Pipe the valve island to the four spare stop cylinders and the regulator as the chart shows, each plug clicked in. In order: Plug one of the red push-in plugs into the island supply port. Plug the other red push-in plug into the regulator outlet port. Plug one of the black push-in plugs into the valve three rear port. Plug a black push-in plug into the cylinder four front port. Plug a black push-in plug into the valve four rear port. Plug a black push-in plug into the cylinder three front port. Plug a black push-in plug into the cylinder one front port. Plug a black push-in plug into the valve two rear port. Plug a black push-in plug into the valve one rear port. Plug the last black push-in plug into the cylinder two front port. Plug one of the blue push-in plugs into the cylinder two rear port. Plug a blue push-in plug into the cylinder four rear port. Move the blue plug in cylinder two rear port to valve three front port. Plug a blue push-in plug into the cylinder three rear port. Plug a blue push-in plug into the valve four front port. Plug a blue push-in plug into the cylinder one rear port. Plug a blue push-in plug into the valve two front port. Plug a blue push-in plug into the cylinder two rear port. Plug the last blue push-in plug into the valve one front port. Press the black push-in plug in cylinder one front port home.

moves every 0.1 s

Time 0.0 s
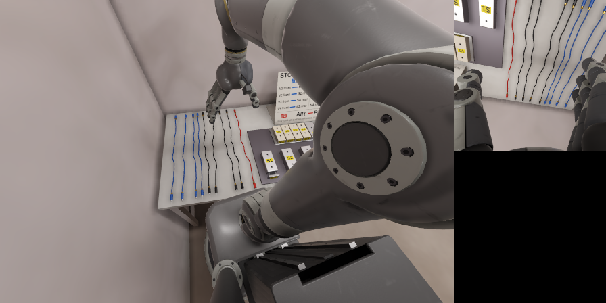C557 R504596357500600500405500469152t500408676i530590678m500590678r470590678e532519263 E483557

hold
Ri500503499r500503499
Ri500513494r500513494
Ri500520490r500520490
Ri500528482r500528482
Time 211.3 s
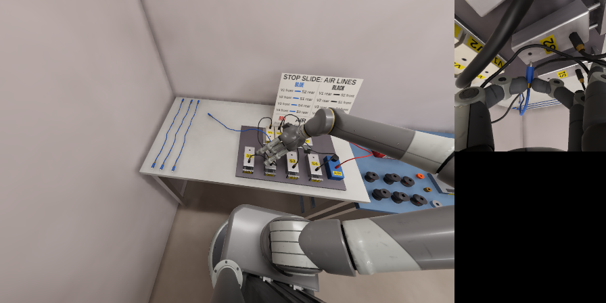C557 R554654355456586524439491421004t500484659i530603673m500512661r470594676e621557254 E513557

R500503500501500501500
R501506500503500502500
R501508499504500502500
R500509499504500502500
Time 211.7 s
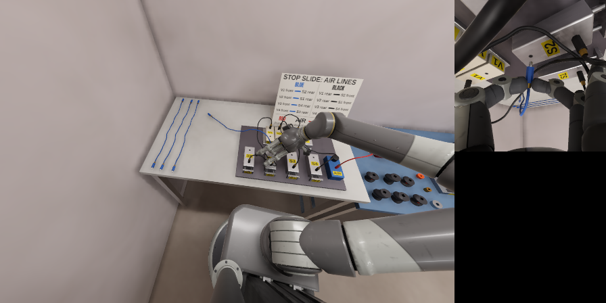C557 R554656355454585527440492421004t500484659i530603673m500512661r470594676e623560253 E513557

R500509500
R499507501502500501500
R498505502
R497504503
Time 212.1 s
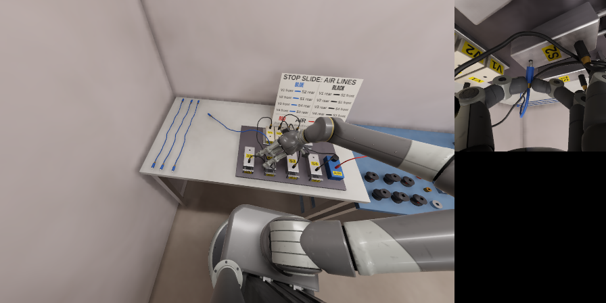C557 R554658355452583529440493421004t500484659i530605672m500512661r470594676e625562253 E513557

R497505503
R498505502
R499504501
R500503500501500499500
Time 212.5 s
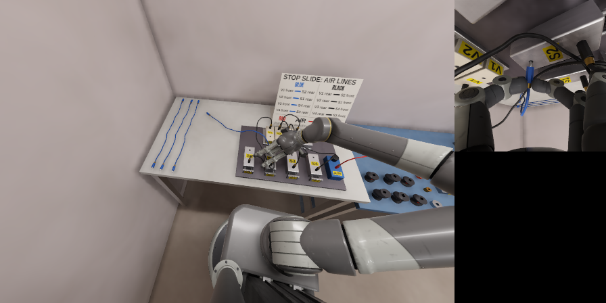C557 R553660356452583528439492421004t500484659i530605672m500512661r470594676e625562255 E513557

R501502499499500496500
R502501498497500492500
R503501497496499491500
R503501496495499491500
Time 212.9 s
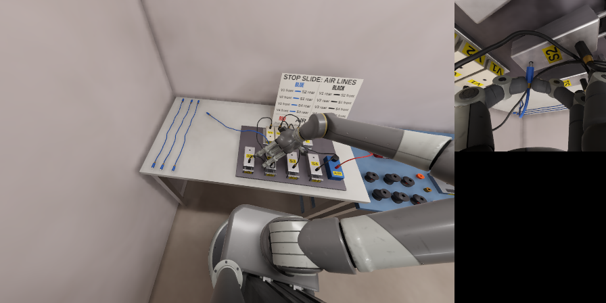C557 R554659355460589524439494421004t500484659i530604673m500512661r470594676e619555258 E513557

R503501496495499490500
R502501496494499490500
R502501496494500491500
R503501496494500491500
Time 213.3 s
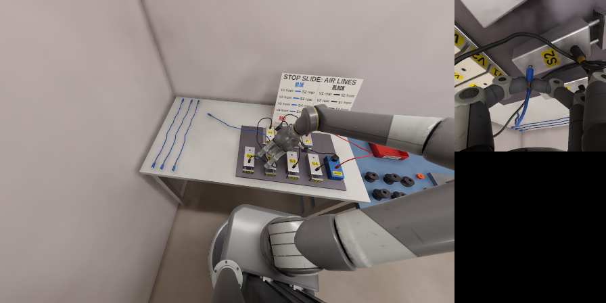C557 R555659354473595517439497421004t500484659i530603673m500511660r470594676e610546264 E513557

R502501496494500490500
R501502497494499491500
R501504498496500494500
R501506498
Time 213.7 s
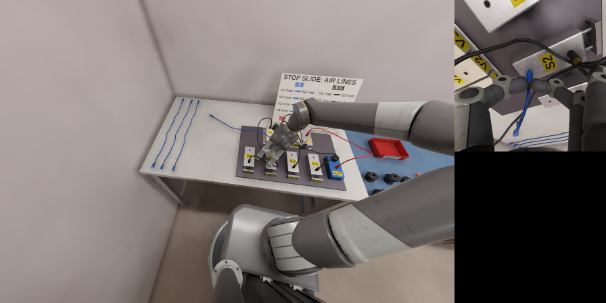C557 R556659353484598510439498421004t500484659i530603673m500512660r470594676e602540269 E513557

R501507497
R501508497
R502508497
R502508498
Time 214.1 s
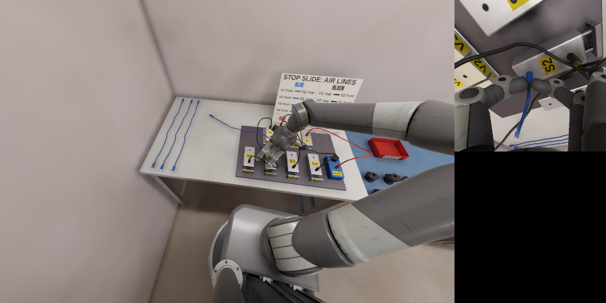C557 R556661353485598510439498421004t500484659i530603673m500512660r470594676e602541270 E513557

R500506499
R499506500
hold
R500506500500499500500
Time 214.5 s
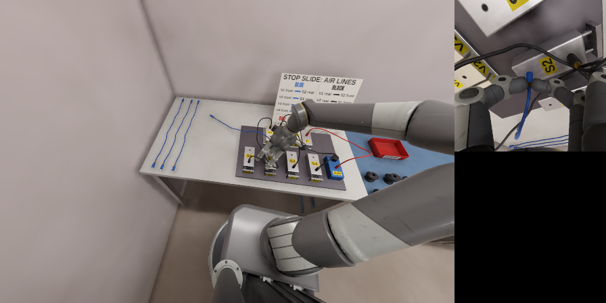C557 R556661353485598510439498421005t500484659i530603673m500512660r470594676e602541270 E513557

hold
hold
hold
R500500501
hold
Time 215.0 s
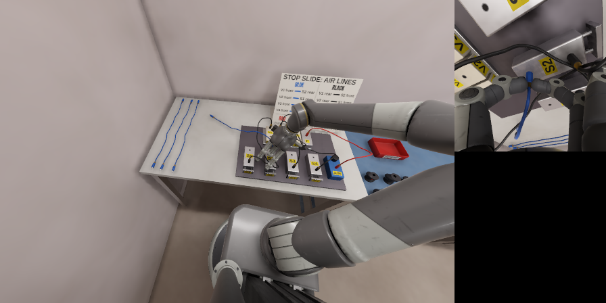C557 R556661353485598510439498421004t500484659i530603673m500512661r470594676e602541270 E513557

R500501501
hold
R500500500500500500500
hold
hold
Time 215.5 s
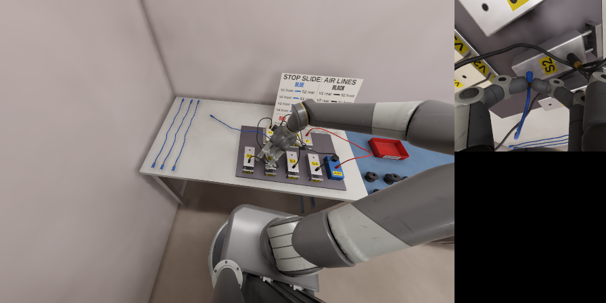C557 R556661353485598509439498421004t500484659i530603673m500512661r470594676e602541270 E513557

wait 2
Rt500518488m500473482r500503499
Rt500510493i500508494m500485490r500515492
Rt500501497i500516489m500499497r500517491
Rt500497499m500505499r500521487
Ri500515489m500506499r500518488
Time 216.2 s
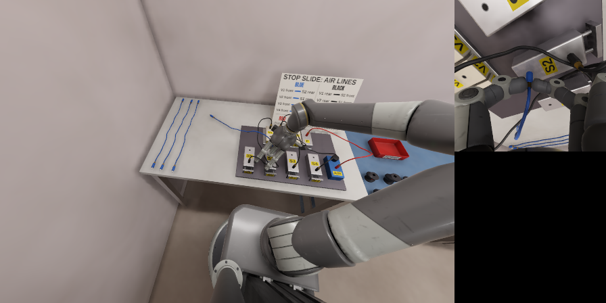C557 R556661353485598509439498421006t500483658i530612667m500512660r470611668e602541270 E513557

Rt500497499i500510492m500506500r500514489
Rt500499500i500510491m500502501
Ri500511489
R501498500t500495500i500510489m500505500
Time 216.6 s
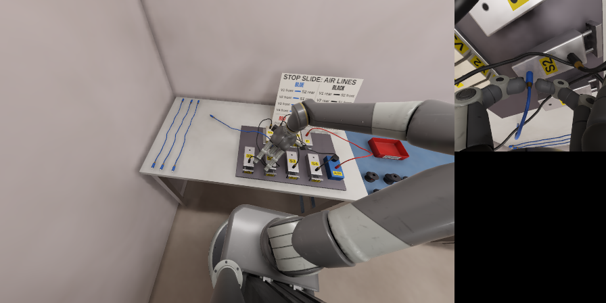C557 R556661353485598509439498421013t500481658i530622659m500517660r470623658e602541270 E513557

R501493501i500511488m500505500
R504483505502500497500t500495500i500508490
R509471512503500492500r500502498
R514466519505500489500i500505493
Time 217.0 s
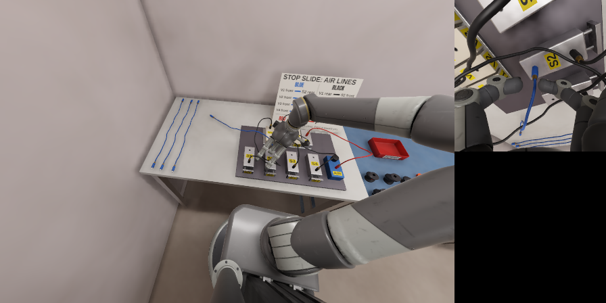C557 R558653356490599512439504421022t500476658i530628654m500522660r470623658e597537267 E513557

R518469525507500486500i500504494
R521472527508500483500i500503494
R520472527508500482500i500504494
R518467526508500483500i500504493
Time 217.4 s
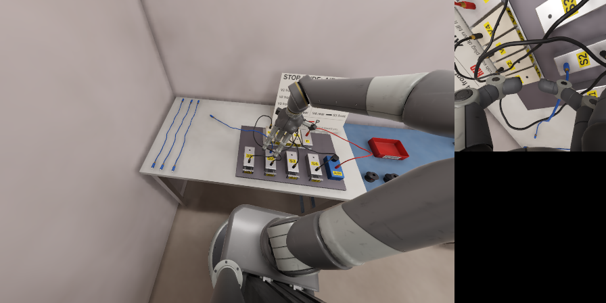C557 R567640367513596523442527423023t500476658i530628654m500522660r470623659e583528267 E513557

R518461525508500484500i500505492
R517456522507500486500i500504494
R514453518505500489500i500499501
R511451513503501493500i500497503e483494492
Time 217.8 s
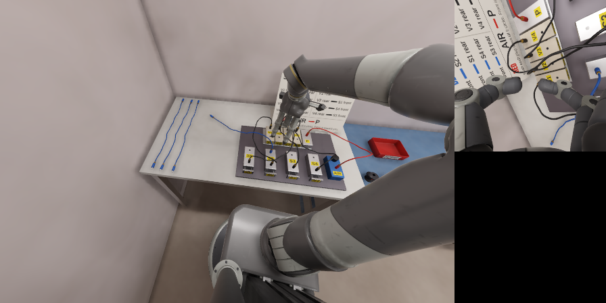C557 R575621377532589532450545426023t500476658i530628654m500522660r470623659e569523264 E513557

R509449508501503496500
R505453500498507499500i500501499
R499463489495512501500i500502498
R496473482494516502500
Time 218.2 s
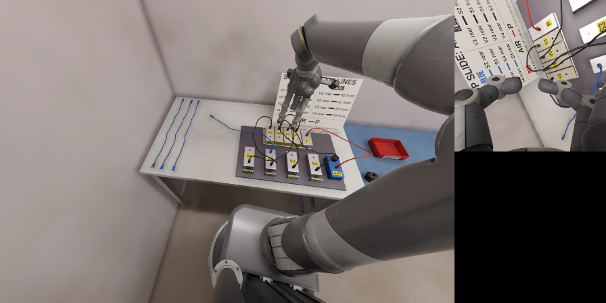C557 R577601377537589527444544430023t500476658i530624658m500522660r470623659e563521262 E513557

R495479479493518503500i500502498
R494484478493518503500
R495488477493518503500
R495489476493518504500
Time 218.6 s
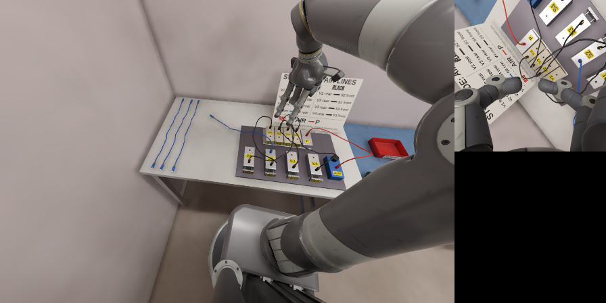C557 R575593367538592509425536444023t500476658i530623658m500522660r470623659e558521263 E513557

R495490477494518505500
R495492477494519505500
R494493478494519505500
R493494480494518505500
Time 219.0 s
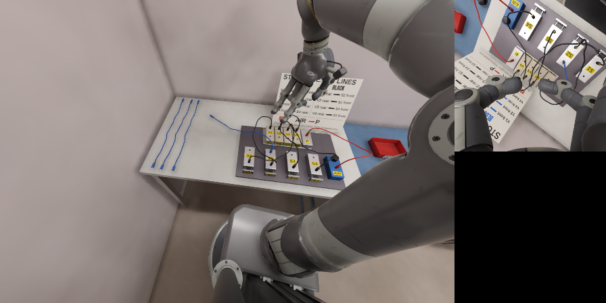C557 R572589357531595492410526464023t500476658i530623659m500522660r470623659e558521264 E513557

R492496481494518505500
R491498484495519505500
R490500487495519505500
R489502490495518505500
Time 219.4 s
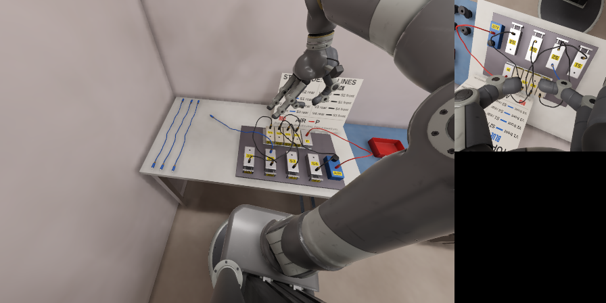C557 R568587350520596479402518489023t500476658i530623659m500522660r470623659e560521266 E513557

R488503493496518505500e514505509
R486504496496518505500
R484506499496518505500
R482508503497518504500
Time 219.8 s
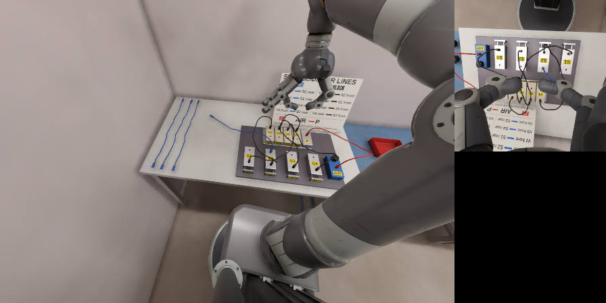C557 R561588348506595470402511515023t500476658i530623659m500522660r470623659e565523271 E513557

R481510505497518504500
R480512508497518505500
R479515512497518505500
R476517516497518504500
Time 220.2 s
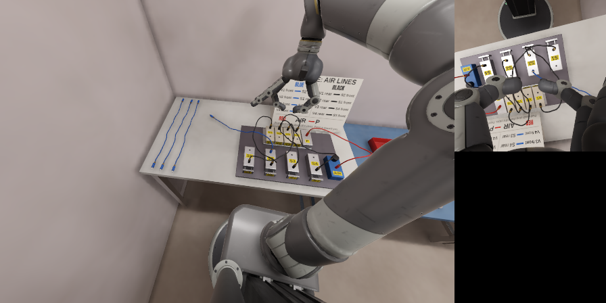C557 R552594352492593465409507541023t500476658i530623659m500522660r470623659e570527278 E513557

R474519520498518504500
R472522524498518504500
R472524526498518504500
R471524528499518504500e511515524
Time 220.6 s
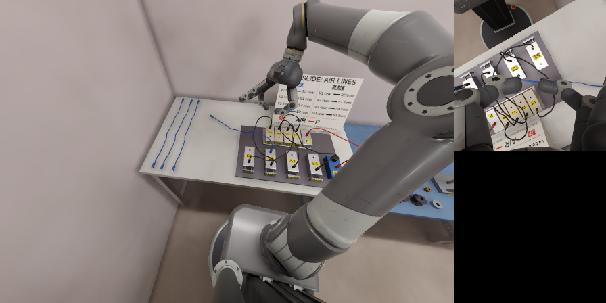C557 R539603361478591465424506564023t500476658i530623659m500522660r470623659e575533289 E513557

R471523528500518505500
R473523527500518505500
R474524527500519504500
R474523527501519504500
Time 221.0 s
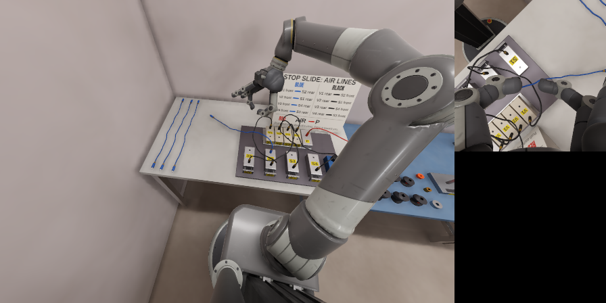C557 R527614373464588470444505583023t500476658i530623659m500522660r470623659e577539299 E513557

R475522526502519504500
R476522525502519504500
R476521525502519504500
R478521526503519504500
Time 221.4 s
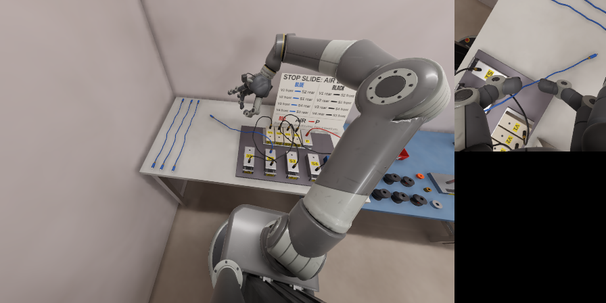C557 R515624384453586482469503595023t500476658i530623659m500522660r470623659e576543305 E513557

R479521525503519504500
R480521524503519503500
R480520524503519502500
R480519524504519502500
